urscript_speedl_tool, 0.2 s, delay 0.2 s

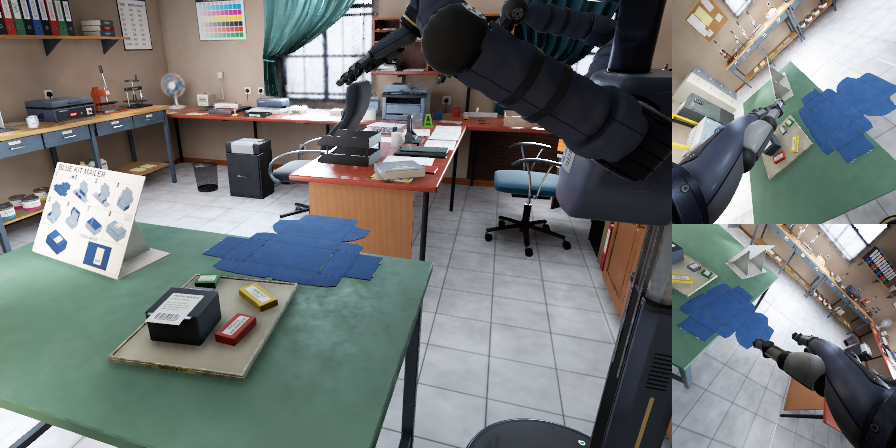R 396 111 1396, 0 100 0, -94 0 35, 57, tips 79 65 98, 25 135 106, 4 139 114, -15 129 112, -33 111 98. L 110 95 1030, 0 100 0, 94 0 -35, 28, tips 55 -104 74, 26 -140 101, 5 -153 102, -17 -144 99, -40 -124 85. Base. Camera 1425, -1 37 93, 100 1 0

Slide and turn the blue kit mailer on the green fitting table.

speedl(in_tool([0.000, 0.000, 0.000, 0.00, 0.00, 0.00]), a=5) # right
rq_move(180) # right
set_thumb([-0.021, 0.013, -0.008]) # right
set_index([0.000, 0.000, 0.000]) # right
set_middle([-0.004, 0.018, -0.023]) # right
set_ring([0.001, 0.012, -0.009]) # right
set_little([0.000, 0.000, 0.000]) # right
speedl(in_tool([0.000, 0.000, 0.000, 0.00, 0.00, 0.00]), a=5) # left
rq_move(180) # left
set_thumb([0.000, 0.000, 0.000]) # left
set_index([0.000, 0.000, 0.000]) # left
set_middle([0.000, 0.000, 0.000]) # left
set_ring([0.000, 0.000, 0.000]) # left
set_little([0.001, 0.002, 0.008]) # left
set_base([0.000, 0.000, 0.00])
